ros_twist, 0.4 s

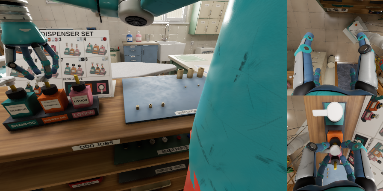R 548 -190 162, 1 0 -100, 6 -100 0, 42, tips 0 -28 123, 28 0 123, 0 28 123, -28 0 123. L 436 285 323, 0 0 -100, 0 -100 0, 126, tips 0 73 123, 73 0 123, 0 -73 123, -73 0 123. Base. Head -58 31. Camera 124 -76 277, 45 -73 -52, -85 -53 0

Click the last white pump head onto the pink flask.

right_twist: {linear: {x: -0.115, y: -0.140, z: 0.058}, angular: {x: 0.01, y: 0.02, z: -0.02}}
right_gripper: {position: 0.043}
right_thumb: {thumb_x: 0.000, thumb_y: 0.000, thumb_z: 0.000}
right_index: {index_x: 0.000, index_y: 0.000, index_z: 0.000}
right_middle: {middle_x: 0.000, middle_y: 0.000, middle_z: 0.000}
right_ring: {ring_x: 0.000, ring_y: 0.000, ring_z: 0.000}
left_twist: {linear: {x: 0.000, y: 0.000, z: 0.000}, angular: {x: 0.00, y: 0.00, z: 0.00}}
left_gripper: {position: 0.126}
left_thumb: {thumb_x: 0.000, thumb_y: 0.000, thumb_z: 0.000}
left_index: {index_x: 0.000, index_y: 0.000, index_z: 0.000}
left_middle: {middle_x: 0.000, middle_y: 0.000, middle_z: 0.000}
left_ring: {ring_x: 0.000, ring_y: 0.000, ring_z: 0.000}
cmd_vel: {linear: {x: 0.000, y: 0.000}, angular: {z: 0.000}}
head: {pan: 0.00, tilt: 0.00}
